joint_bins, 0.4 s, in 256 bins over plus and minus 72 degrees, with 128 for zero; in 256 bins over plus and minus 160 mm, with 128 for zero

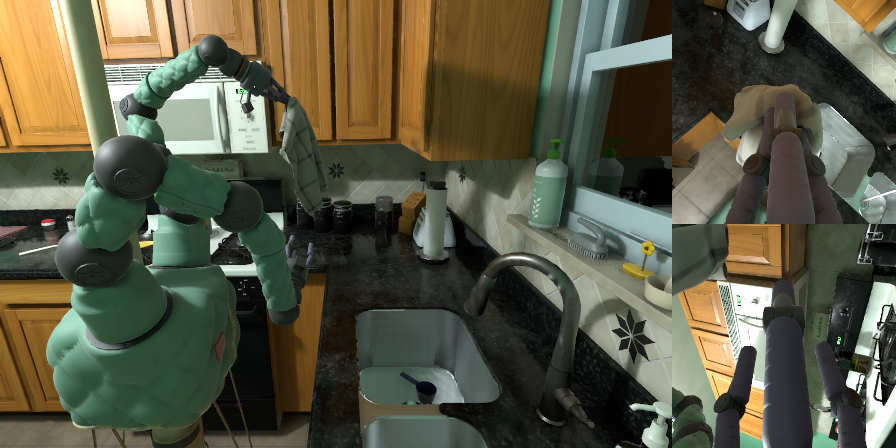R joints -23 36 82 59 117 91 -119, 336 270 443, 7 92 38, 53 29 -80, 58. L joints -29 -43 5 119 -65 72 101, 320 368 870, 74 42 -53, 67 -40 62, 5. Torso joints 380. Camera 483 -767 842, -3 95 -30, 100 2 -2

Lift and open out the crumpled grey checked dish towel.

127 129 128 127 129 128 128 146 127 128 128 128 127 129 131 0 128
